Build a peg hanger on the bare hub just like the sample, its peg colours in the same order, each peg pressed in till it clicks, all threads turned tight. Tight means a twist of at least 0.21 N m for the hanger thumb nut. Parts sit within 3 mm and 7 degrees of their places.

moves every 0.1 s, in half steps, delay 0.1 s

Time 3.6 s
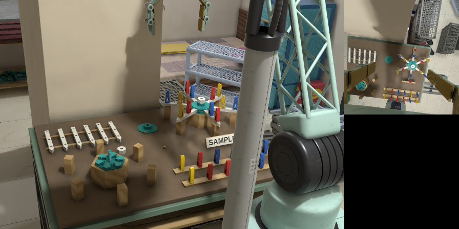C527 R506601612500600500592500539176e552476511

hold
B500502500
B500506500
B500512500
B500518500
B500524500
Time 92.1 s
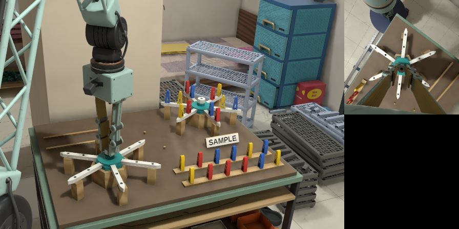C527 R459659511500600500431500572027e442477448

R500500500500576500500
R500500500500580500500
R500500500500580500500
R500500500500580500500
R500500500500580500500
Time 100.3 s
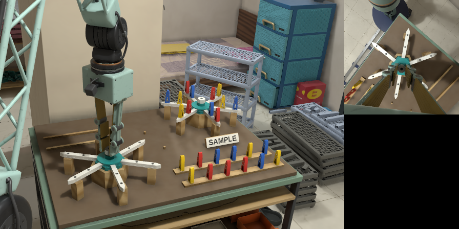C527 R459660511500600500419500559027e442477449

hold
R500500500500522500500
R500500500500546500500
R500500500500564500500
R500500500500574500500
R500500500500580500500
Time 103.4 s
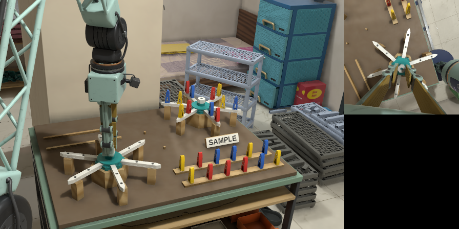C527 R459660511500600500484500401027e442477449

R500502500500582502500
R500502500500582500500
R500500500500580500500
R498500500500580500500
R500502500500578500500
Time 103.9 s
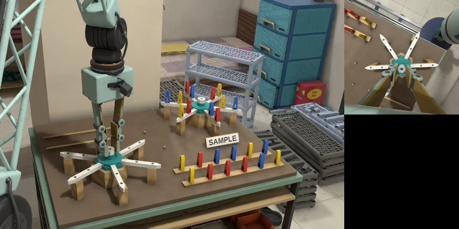C527 R459660511500600500419500441027e442477449

R500500500500568500500
R500500500500554500510
R498500500500530500509
R500500500500510500500
hold
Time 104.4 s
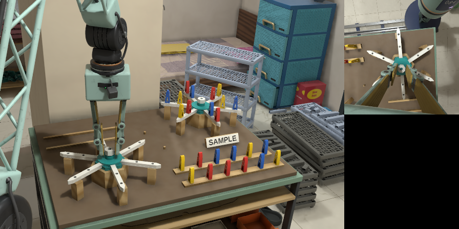C527 R459660511500600500401500485036e442477449

R500500500500496500500
R498500500500476500500
R500500500500454500500
R500500500500436500500
R500500500500426500500
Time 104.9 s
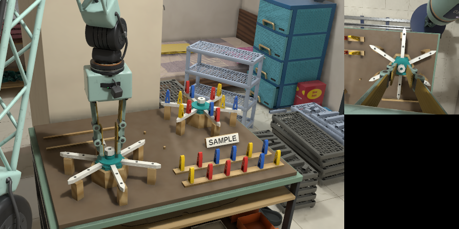C527 R459660511500600500410500456036e442477449

R500500500500420500500
R500500500500420500500
R500500500500420500500
R500500500500420500500
R500500500500420500500
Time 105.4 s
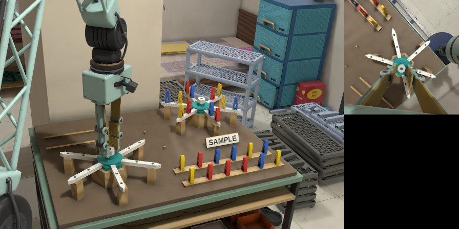C527 R459660511500600500459500409036e442477449

R500500500500420500500
R500500500500420500500
R500500500500420500500
R500500500500418500500
R500500500500418500500
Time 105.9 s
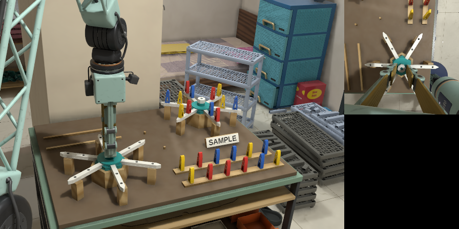C527 R459660511500600500534500406036e442477449

R500500500500420500500
R500500500500420500500
R500500500500420500500
R500500500500420500500
R500500500500420500500
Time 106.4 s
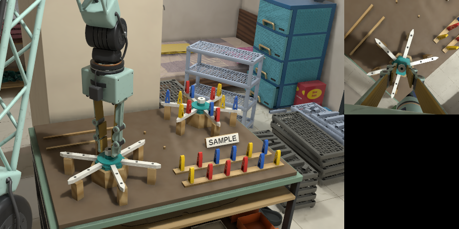C527 R459660511500600500590500457036e442477449

R500500500500420500500
R500500500500420500500
R500500500500420500500
R500500500500420500500
R502500500500420500500
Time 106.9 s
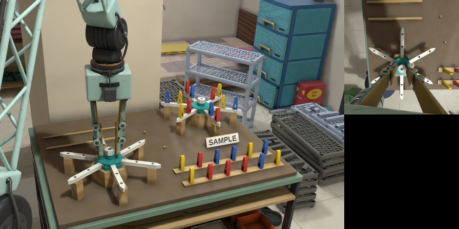C527 R459660511500600500595500532036e442477449

R502500500500418500500
R500502500500418500500
R498500500500420498500
R500500500500420498500
R500500500500420500500
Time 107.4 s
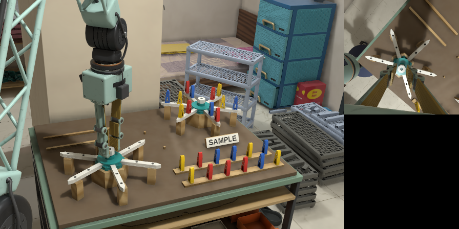C527 R459660511500600500545500589036e442477449

R500500500500420500500
R500500500500420500500
R500500500500420500500
R500500500500420500500
R500500500500420500500
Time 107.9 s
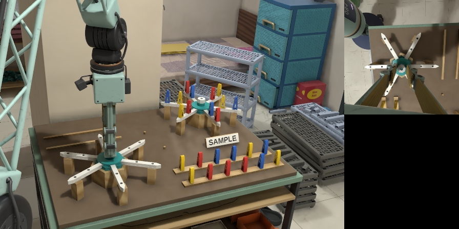C527 R459660511500600500471500596036e442477449

R500500500500422500500
R500500500500432500500
R500500500500446500464
R500500500500470500500
hold
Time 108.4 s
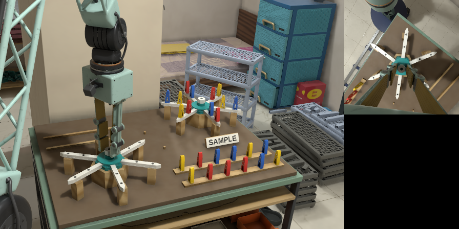C527 R459660512500600500420500560036e442477449

hold
hold
hold
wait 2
R500500500500522500500
R500500500500546500500
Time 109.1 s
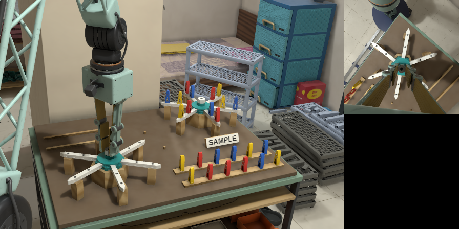C527 R459660511500600500421500561027e442477449

R500500500500564500500
R500500500500574500500
R500500500500580500500
R500500500500580500500
R500500500500580500500
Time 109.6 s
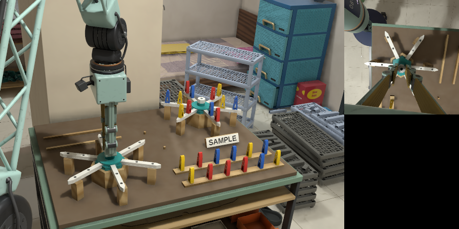C527 R459660511500600500475500597027e442477449

R500500500500582500500
R500500500500582500500
R500500500500580500500
R500500500500580500500
R500500500500580500500
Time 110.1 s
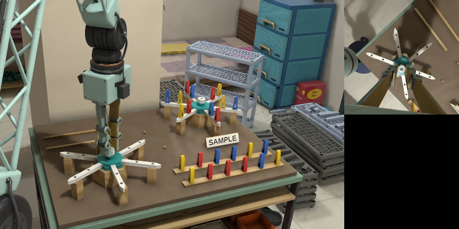C527 R459660512500600500550500587027e442477449

R500500500500580500500
R500500500500580500500
R500500500500580500500
R500500500500580500500
R500500500500582500500
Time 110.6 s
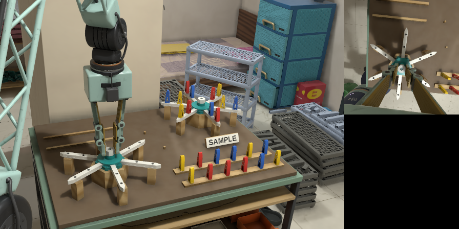C527 R459660512500600500596500528027e442477449

R500500500500582500500
R500500498500580500500
R500500498500580500500
R498500500500580500500
R498500500500580500500
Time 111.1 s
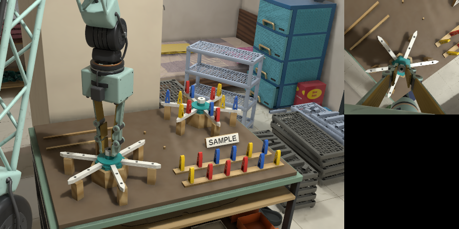C527 R459660512500600500584500446027e442477449

R500500500500582502500
R500502500500580502500
R500500500500580502500
R498500500500580500500
R498500500500580500500
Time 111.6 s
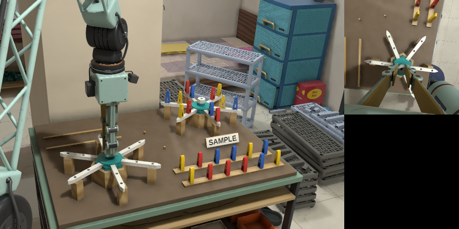C527 R459660512500600500530500405027e442477449

R498500500500582500500
R500500500500580500500
R500502500500580502500
R500502500500582502500
R498500500500580500500
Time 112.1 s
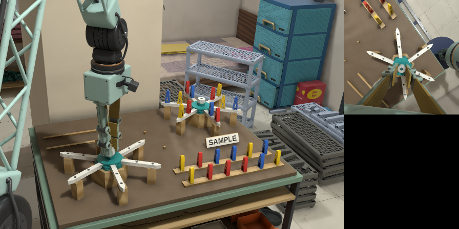C527 R459660511500600500454500411027e442477449

R498500500500580500500
R498500500500580500500
R500500500500578502500
R500500500500568500500
R500500500500554500510
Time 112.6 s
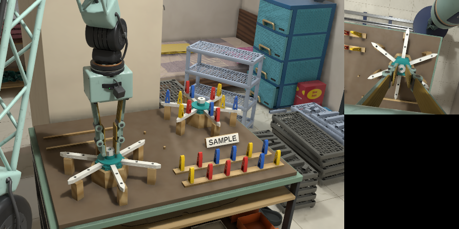C527 R459660511500600500406500466027e442477449

R498500500500530500509
R500500500500510500500
hold
R500500502500496500500
R500500502500476500500
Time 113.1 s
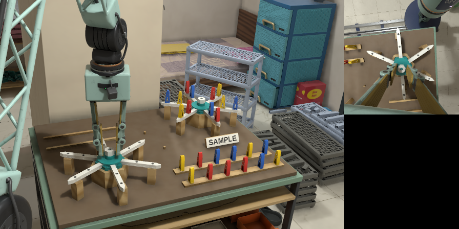C527 R459660511500600500401500485036e442477449

R500500500500454500500
R500500498500436500500
R500500500500424500500
R500500500500418500500
R500500500500420500500
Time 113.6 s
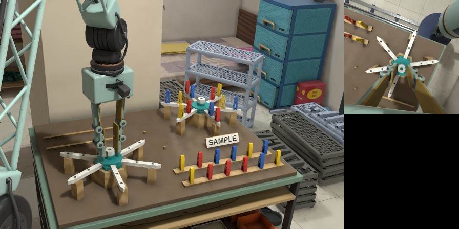C527 R459660512500600500423500436036e442477449

R500500500500420500500
R500500500500422500500
R500500500500422500500
R500500500500420500500
R500500500500420500500
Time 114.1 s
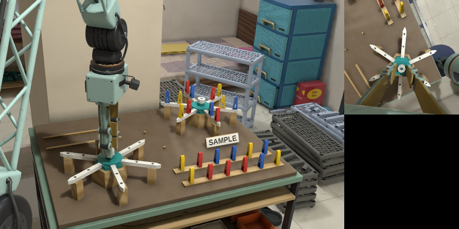C527 R459660511500600500488500401036e442477449

R500500500500422500500
R500500500500422500500
R500500500500420500500
R500500500500420500500
R500500500500422500500
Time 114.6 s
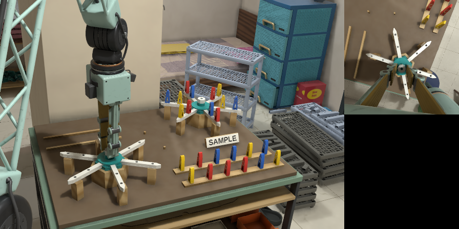C527 R459660511500600500566500425036e442477449

R500500500500422500500
R500500500500422500500
R500500500500424500500
R500500500500444500500
R500500500500464498500
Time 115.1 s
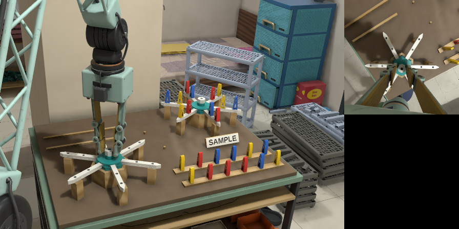C527 R459660511500600500599500483036e442477449

R500500500500472498500
R500500500500474500500
R500500500500474500500
R500500500500474500500
R500500500500474500500
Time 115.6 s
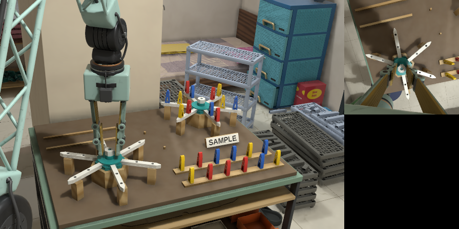C527 R459660511500600500600500507036e442477449

R500500500500474500500
R500500500500474500500
R500500500500474500500
R500500500500474500500
R500500500500474500500
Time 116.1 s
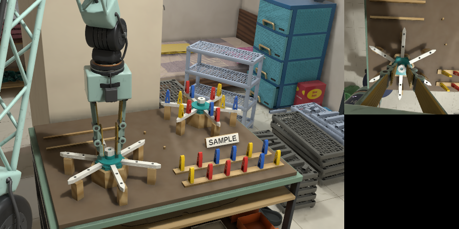C527 R459660511500600500595500532036e442477449

R500500500500474500500
R500500500500474500500
R500500500500474500500
R500500500500474500500
R500500500500472500500
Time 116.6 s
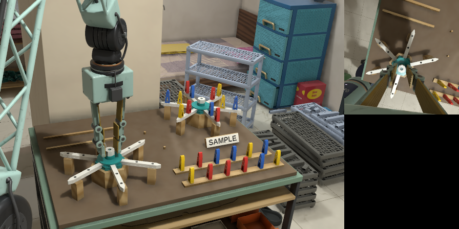C527 R459660511500600500584500555036e442477449

R500500500500456500500
R500500500500434500500
R500500500500422500500
R500500500500422500500
R500500500500422500500
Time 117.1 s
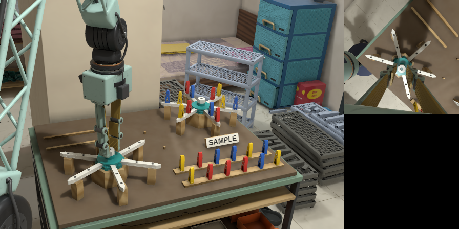C527 R459660511500600500536500593036e442477449

R500500500500422500500
R500500500500420500500
R500500500500420500500
R500502500500422500500
R500502500500422500500
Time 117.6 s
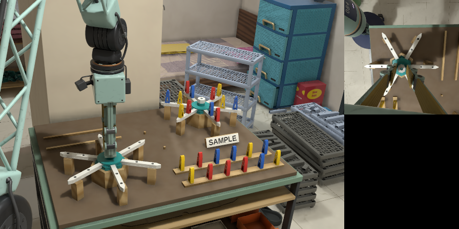C527 R459660511500600500468500595036e442477449

R500500500500422500500
R500498500500428500500
R500500500500438500500
R500500500500456500464
hold
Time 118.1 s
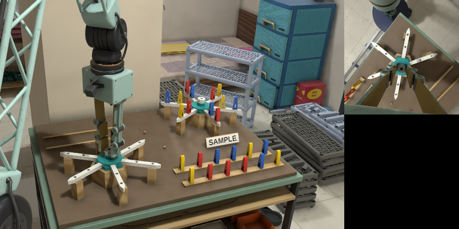C527 R459660511500600500417500555036e442477449

hold
hold
R500500500500500500500
hold
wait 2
R500500500500524500500
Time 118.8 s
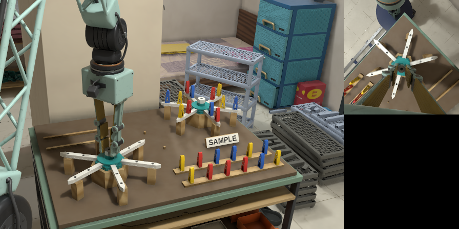C527 R459660511500600500414500552027e442477449

R500500500500550500500
R500500500500566500500
R500500500500576500500
R500500500500580500500
R500500500500580500500
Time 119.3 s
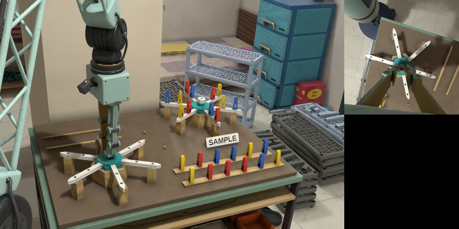C527 R459660511500600500454500589027e442477449

R500500500500580500500
R500500500500582500500
R500500500500582500500
R500500500500580500500
R500500500500580500500
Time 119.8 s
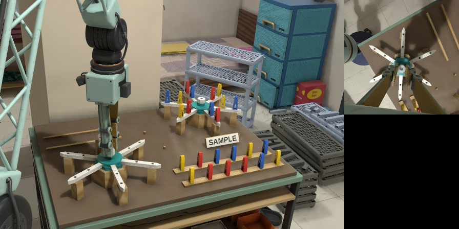C527 R459660511500600500537500593027e442477449

R500500500500580500500
R500500500500580500500
R500500500500580500500
R500500500500582500500
R500500500500582500500
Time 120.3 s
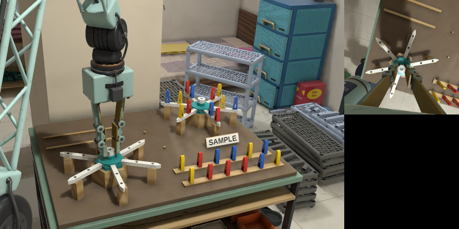C527 R459660512500600500588500548027e442477449

R500500500500580500500
R500500500500580500500
R500500500500582500500
R500500500500580500500
R498500500500580500500
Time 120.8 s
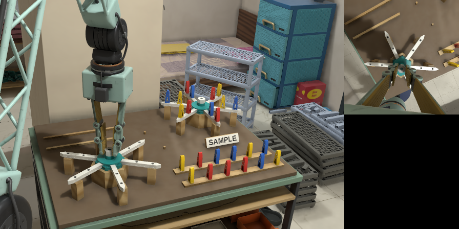C527 R459660512500600500596500472027e442477449

R498500500500580500500
R500500500500570500500
R500500500500560500500
R500500500500548500500
R498500500500538500500
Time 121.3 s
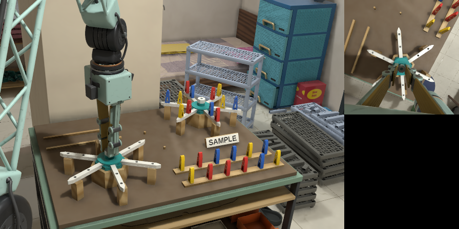C527 R459660511500600500557500418027e442477449

R498500500500534502500
R500500500500532502500
R500500500500532500500
R498500500500534500500
R498500500500534500500
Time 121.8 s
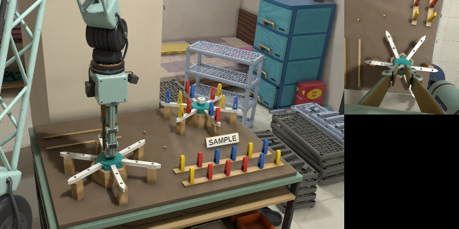C527 R459660511500600500533500406027e442477449

R500500500500532500500
R500500500500524500500
R500500500500518500500
R498500500500514500500
R498500500500512500500
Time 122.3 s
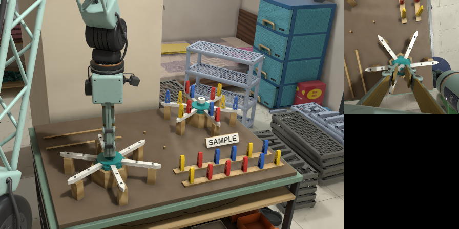C527 R459660511500600500511500401027e442477449

R500500500500512500500
R500500500500516502500
R500500500500524502500
R500500500500528500500
R500500500500520498500
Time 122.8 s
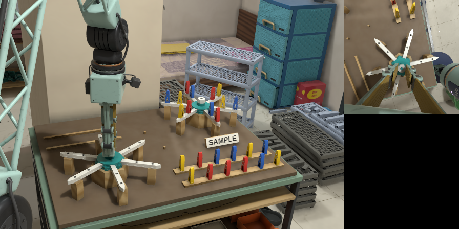C527 R459660511499600500497500400028e442477449

hold
hold
R500500500500516500500
R500500500500528500500
R500500500500534500500
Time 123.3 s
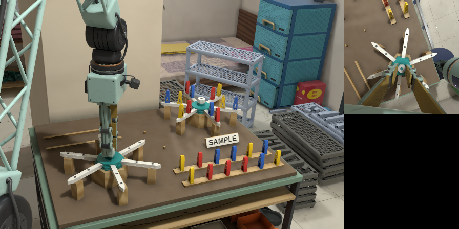C527 R459660511500600500484500401029e442477449

R500500500500532500500
R500500500500520500500
hold
hold
R500500500500502500510
